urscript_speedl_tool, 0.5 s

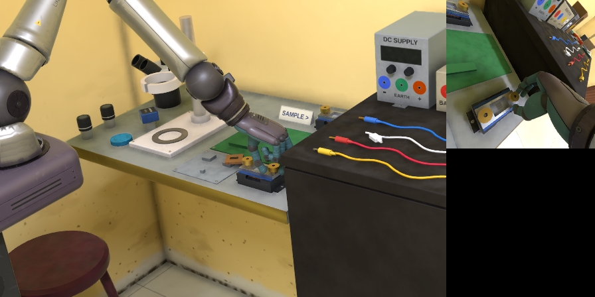R 15 693 1394, 0 100 0, 99 0 -14, 24, tips 15 27 124, 23 66 125, 6 66 125, -10 40 66, -22 39 59. Camera 742, -5 41 91, 99 13 0

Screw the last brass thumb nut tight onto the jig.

speedl(in_tool([0.014, 0.000, 0.001, 0.00, -0.01, 0.06]), a=5)
rq_move(241)
set_thumb([0.003, 0.038, -0.009])
set_index([-0.001, -0.021, -0.004])
set_middle([-0.001, -0.020, -0.005])
set_ring([0.000, 0.000, 0.000])
set_little([0.002, 0.000, -0.002])
